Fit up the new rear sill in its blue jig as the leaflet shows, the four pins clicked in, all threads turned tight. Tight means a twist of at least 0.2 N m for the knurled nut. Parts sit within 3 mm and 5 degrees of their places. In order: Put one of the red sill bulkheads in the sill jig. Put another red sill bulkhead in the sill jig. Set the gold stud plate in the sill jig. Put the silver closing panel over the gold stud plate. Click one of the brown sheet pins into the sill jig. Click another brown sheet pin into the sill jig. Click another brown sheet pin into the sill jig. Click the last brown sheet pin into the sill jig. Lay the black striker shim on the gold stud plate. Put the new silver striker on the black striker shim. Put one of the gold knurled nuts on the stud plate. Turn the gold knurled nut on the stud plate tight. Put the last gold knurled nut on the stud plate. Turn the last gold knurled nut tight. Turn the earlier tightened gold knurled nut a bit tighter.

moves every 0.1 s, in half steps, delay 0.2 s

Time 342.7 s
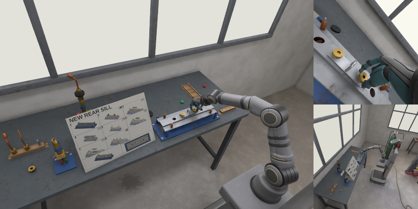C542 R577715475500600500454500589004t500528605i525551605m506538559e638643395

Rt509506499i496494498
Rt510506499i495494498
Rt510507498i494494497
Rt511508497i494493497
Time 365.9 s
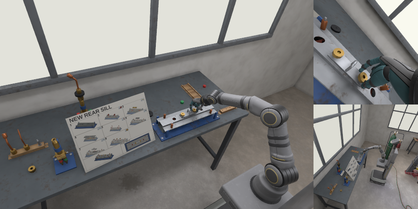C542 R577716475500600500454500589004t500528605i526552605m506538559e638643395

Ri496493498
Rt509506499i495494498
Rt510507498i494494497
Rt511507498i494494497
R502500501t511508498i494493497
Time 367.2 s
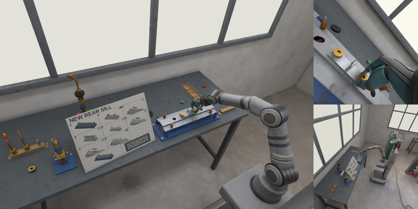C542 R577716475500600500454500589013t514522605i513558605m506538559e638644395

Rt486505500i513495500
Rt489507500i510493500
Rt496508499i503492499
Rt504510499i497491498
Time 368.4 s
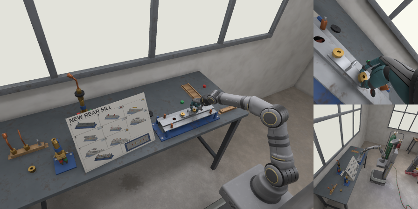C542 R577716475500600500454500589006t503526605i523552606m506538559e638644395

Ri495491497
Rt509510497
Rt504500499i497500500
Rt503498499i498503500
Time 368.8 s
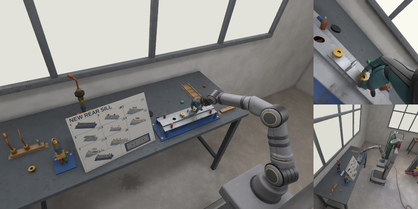C542 R577716475500600500454500589011t509523605i515556606m506538559e638644395

Rt501497500i499504500
Rt497498500i503503500
Rt491500500i509500500
Rt487504500i513496500
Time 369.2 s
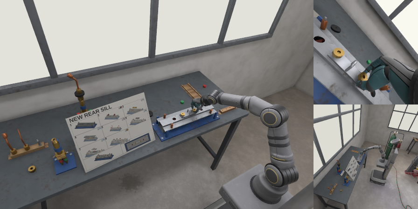C542 R577716475500600500454500589014t513521605i512558606m506538559e638644395

Rt488506500i513494500
Rt494507500i507493500
Rt501509500i499492499
Rt507511499i495489498
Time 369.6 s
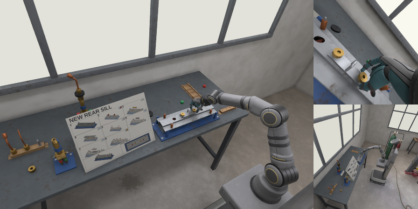C542 R577716475500600500454500589012t501523605i525557606m506538559e638644395

Rt509508499i494492497
Ri495493498
Rt508506499
Rt509506499i495494498
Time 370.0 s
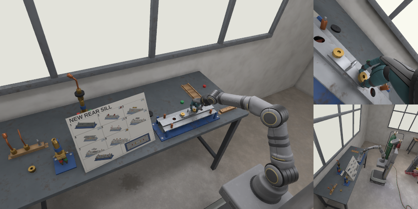C542 R577716475500600500455500589004t501528605i525551606m506538559e638644395

Rt510507498i495493497
Rt511507498i494493497
Rt511508497i494493497
Rt510509497i494492497
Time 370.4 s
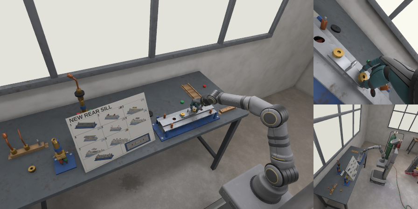C542 R577716475500600500454500589007t504526605i521553606m506538559e638644395

Rt509510497
Rt505501500i497500500
Rt503499500i498502500
Rt502497500i499504500
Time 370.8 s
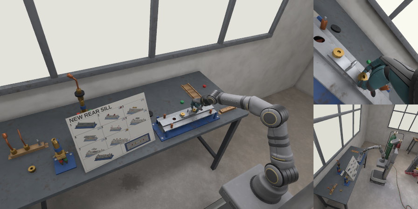C542 R577716475500600500454500589011t511523605i514556606m506538559e638644395

R500500500t499497500i501503500
Rt493499500i506501500
Rt488502500i511498500
Rt486506500i513495500
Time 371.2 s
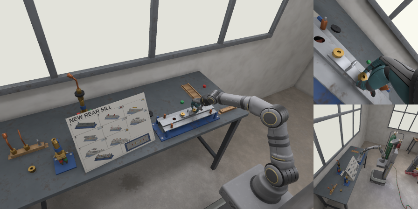C542 R577716475500600500454500589015t514521605i513559606m506538559e638644395

Rt491507499i509494499
Rt498509499i502492499
Rt505510499i496490498
Rt508510499i494489498
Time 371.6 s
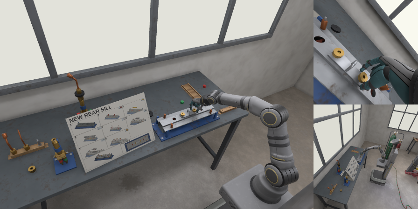C542 R577716475500600500454500589010t500524605i526556606m506538559e638644395

Rt509507499i496493498
Ri496493498
Rt509506499i496494498
Rt510507499i495494498
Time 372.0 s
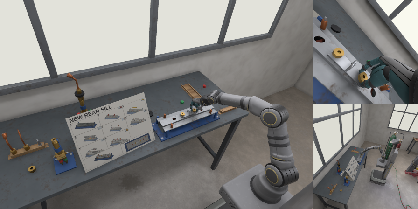C542 R577716475500600500455500589004t501528605i524551606m506538559e638644395

Rt510507498i494494497
Rt511508498i494493497
Rt511509497i494492497
Rt510510497i495491497
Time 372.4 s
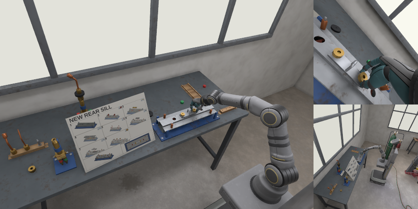C542 R577716475500600500454500589007t504526605i521553606m506538559e638644395

hold
Rt504500500i498501500
Rt502497500i499504500
Rt501496500i500504500
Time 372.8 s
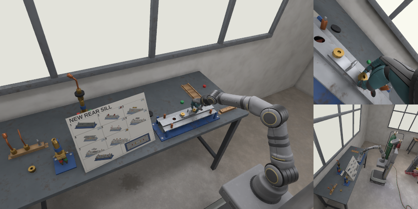C542 R577716475500600500454500589011t511523605i513556605m506538559e638644395

Rt496498500i504502500
Rt491501500i510499500
Rt487505500i513496500
Rt488506500i512494500
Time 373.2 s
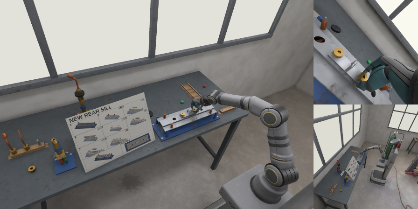C542 R577716475500600500454500589016t513520605i513560606m506538559e638644395

Rt495508499i505493499
Rt502510499i498491498
Rt508511499i494489498
Rt509507500
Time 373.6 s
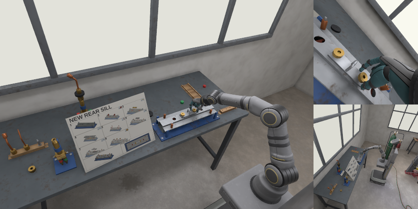C542 R577716475500600500454500589008t499525605i527554606m506538559e638644395

Ri496493498
Rt509507499i496494498
Rt509507498i494494497
Rt510507498i494494497
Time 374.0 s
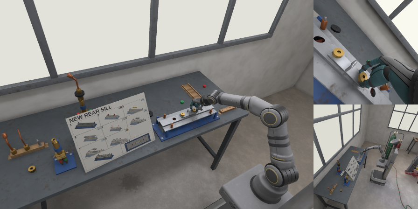C542 R577716475500600500455500589004t502527605i524551606m506538559e638644395

Rt511507497i494493497
Rt511508497i495492497
Rt511509497i495492497
hold
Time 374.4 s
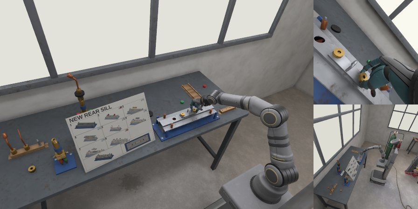C542 R577716475500600500454500589008t505525605i519554605m506538559e638644395

Rt505501500i497500500
Rt503498500i498503500
Rt502496500i499504500
Rt498497500i502503500
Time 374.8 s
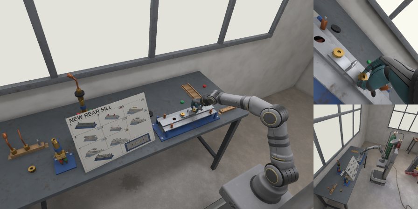C542 R577716475500600500454500589011t512523605i514556605m506538559e638644395

Rt492499500i507501500
Rt487503500i512497500
Rt487506500i513494500
Rt492508500i508493500
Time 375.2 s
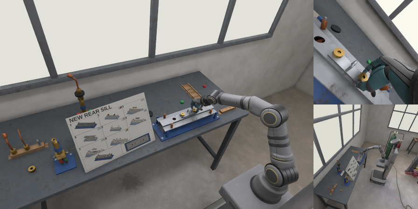C542 R577716475500600500454500589016t511520605i515560606m506538559e638644395

Rt500509499i501492499
Rt506511499i495490498
Rt508511498i494490497
Rt508507499i495493498
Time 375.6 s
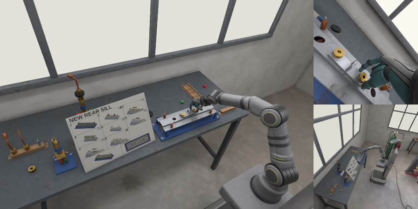C542 R577716475500600500454500589006t499527605i527553606m506538559e638644395

Rt508506499
Rt509506499i495494498
Rt510506499i494494498
Rt511507498i494494497
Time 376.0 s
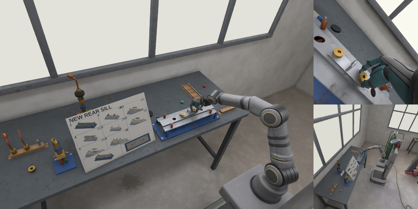C542 R577716475500600500454500589004t502528605i524551605m506538559e638644395

Rt511508497i494493497
R502500501t510509497i495492497
Rt509510497i496491497
hold
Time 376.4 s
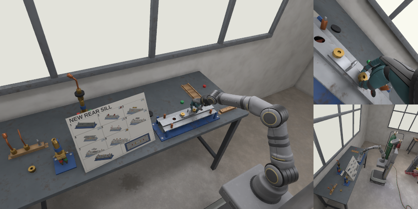C542 R577716475500600500454500589009t507524605i518555606m506538559e638644395

Rt504499500i498502500
Rt502497500i498504500
Rt500497500i500504500
Rt495498500i505502500
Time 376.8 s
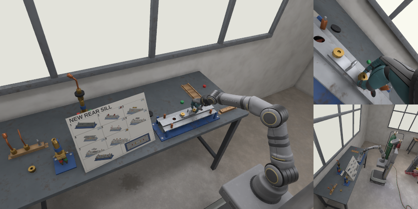C542 R577716475500600500454500589012t513523605i513556605m506538559e638644395

Rt489501500i511499500
Rt486505500i513495500
Rt489507500i510494500
Rt497508499i504492499
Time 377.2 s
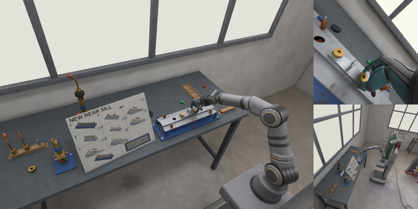C542 R577716475500600500454500589016t509520605i517559605m506538559e638644395

Rt504510499i497491498
Rt508511499i494489498
Rt509507500i495493499
Ri496493498
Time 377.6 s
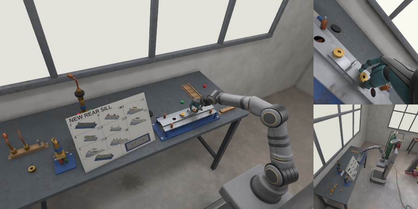C542 R577716475500600500454500589004t500528605i526551605m506538559e638644395

Rt509507499i496494498
Rt510507498i495494497
Rt510507498i494494497
Rt511507497i494493497
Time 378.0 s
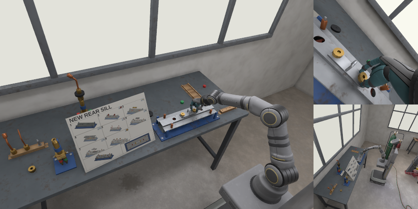C542 R577716475500600500454500589005t502527605i524551606m506538559e638644395

Rt511508497i494492497
Ri495492497
Rt509511497
Rt504510498i498492498
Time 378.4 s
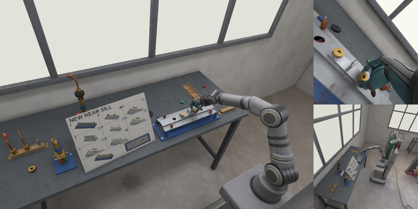C542 R577716475500600500454500589010t508524605i517555605m506538559e638644395

Rt503504499i499497499
Rt502498500i499503500
Rt502497500i500504500
hold
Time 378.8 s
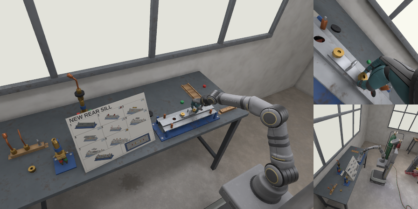C542 R577716475500600500454500589011t512523605i513556605m506538559e638644395

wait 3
Rm500500501
Rt499499500m500499503
hold
Rt499504500i500497500m500499503
